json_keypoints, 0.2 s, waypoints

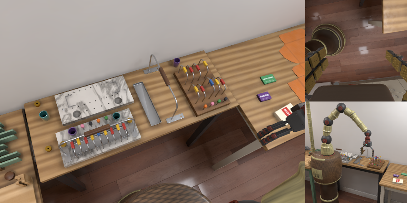R 226 -474 284, 0 0 -100, 0 -100 0, 132. Base. Camera 134 99 1005, 40 -22 -89, -30 -95 10
{"arm": {"points": [226.2, -474.9, 403.8, 225.7, -398.4, 284.0, 225.7, -550.4, 283.5]}, "base": [0.0, 0.0, 0.000]}

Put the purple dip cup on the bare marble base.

{"arm": {"points": [225.6, -473.4, 404.5, 225.4, -397.1, 284.6, 225.4, -549.1, 284.3]}, "base": [28.9, -25.9, 0.000]}
